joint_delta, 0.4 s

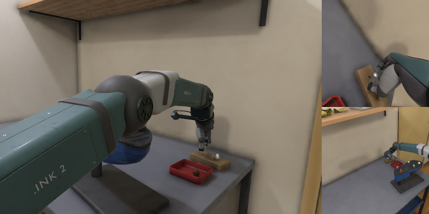R joints -29 64 35 44 -8, 747 393 39, 5 -7 -100, 81 58 0, 6, tips 18 32 106, 18 61 108, 6 44 63. Torso joints 468. Base. Camera 209 -186 328, 51 84 -17, 86 -51 4

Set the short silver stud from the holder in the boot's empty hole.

R499426621452501494t500502499i501495498m500500500 B500500500
